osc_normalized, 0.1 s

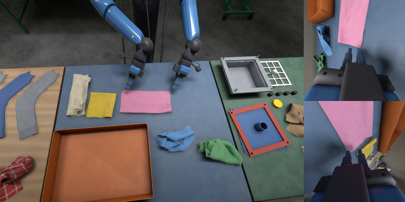R 378 -81 50, 56 -39 -73, 77 -9 63, 23. L 370 171 46, 65 -31 -69, -73 1 -68, 18. Base. Camera 738 10 704, -39 5 -92, 0 100 6

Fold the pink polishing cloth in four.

[0.006, 0.020, 0.037, 0.054, 0.013, -0.088, 0.41, 0.008, 0.015, 0.029, -0.001, 0.034, -0.001, 0.62, 0.000, 0.000, 0.000]
